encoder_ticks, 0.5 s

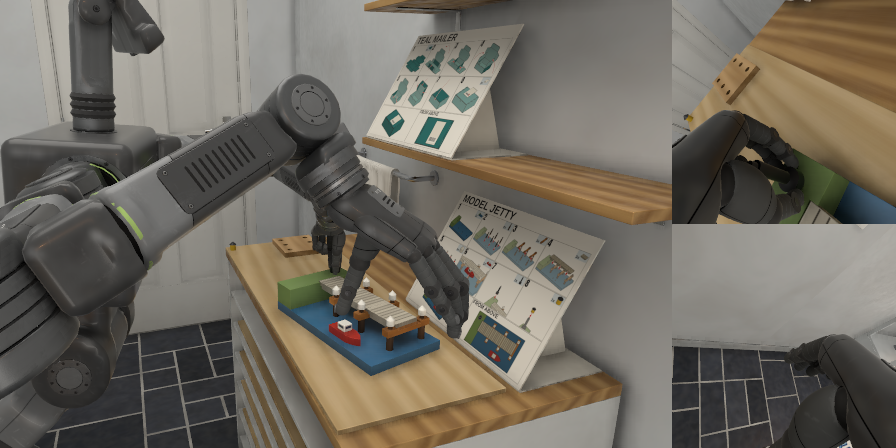R joints 115 87 -85 123 -107 92 -124, 400 -423 1053, 0 0 -100, 91 -42 0, 96, tips 15 -12 123, 21 106 124, 4 106 125, -13 107 122, -28 104 102. L joints 91 42 -100 106 64 -109 145, 462 271 844, -1 0 -100, -13 -99 0, 20, tips 15 -29 124, 24 -63 126, 7 -65 125, -10 -40 66, -22 -39 60. Torso joints 246. Base. Camera 242 -919 1295, 18 95 -27, 98 -18 0
3355,3043,1086,3444,829,3091,643,96,15,-12,123,21,106,124,4,106,125,-13,107,122,-28,104,102,3085,2530,905,3253,2774,803,3702,20,15,-29,124,24,-63,126,7,-65,125,-10,-40,66,-22,-39,60,246,0,0,2048

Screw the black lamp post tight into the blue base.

3355,3043,1086,3444,828,3091,643,96,15,-12,123,21,106,124,4,106,125,-13,107,122,-28,104,102,3139,2677,817,3422,2572,1072,3294,1,16,-43,120,23,-53,123,6,-57,123,-10,-40,61,-20,-40,56,246,0,0,2048
